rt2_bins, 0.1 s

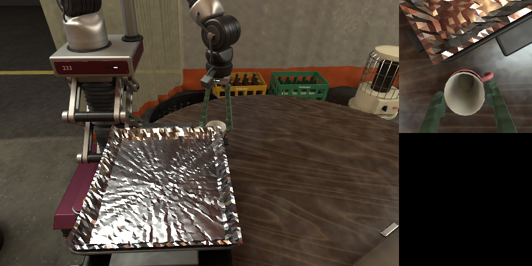R 459 473 101, 4 -2 -100, -27 -96 1, 62. Camera 1126 408 540, -82 2 -57, 2 100 0

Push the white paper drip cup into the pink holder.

0 127 128 126 128 128 126 59
